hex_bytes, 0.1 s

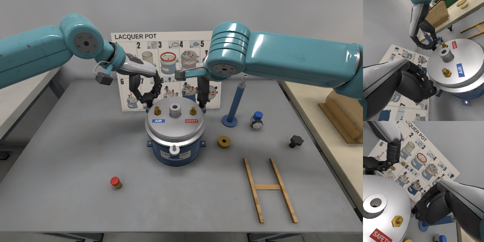R 63 338 385, -1 100 -1, -2 1 100, 27, tips 10 25 124, 18 67 125, 4 67 125. L -102 338 386, 1 100 0, -82 0 -57, 26, tips 21 -25 124, 23 -67 125, 4 -65 125. Base. Head 0 50. Camera 1281, 0 77 64, 100 0 0

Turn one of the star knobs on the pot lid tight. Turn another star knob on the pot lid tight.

800800800800800800E0C800800800800800800800800800800800800800800800E3F800800800800800800800800800800800800800800
